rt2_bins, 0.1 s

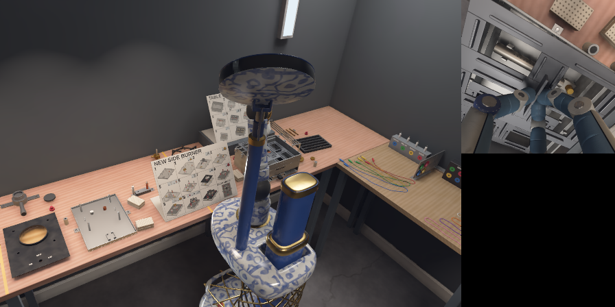R 382 -263 165, 0 0 -100, 100 1 0, 1, tips 0 -12 146, 5 3 146, -6 4 145. Base. Camera -814 814 1202, 66 -49 -57, -55 -83 8

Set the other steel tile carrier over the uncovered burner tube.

0 128 128 128 128 128 128 255 128 128 128 128 128 128 128 128 128 128 128 128
